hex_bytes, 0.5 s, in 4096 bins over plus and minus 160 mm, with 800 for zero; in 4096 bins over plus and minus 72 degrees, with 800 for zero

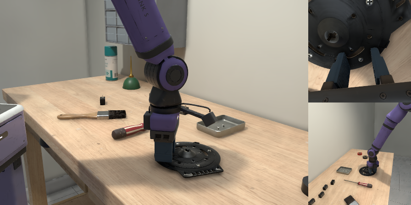R 28 307 615, 1 100 0, -19 1 -98, 39. Camera 331, 0 29 96, 100 -1 0

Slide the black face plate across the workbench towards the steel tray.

71F8624F08068F07D2456
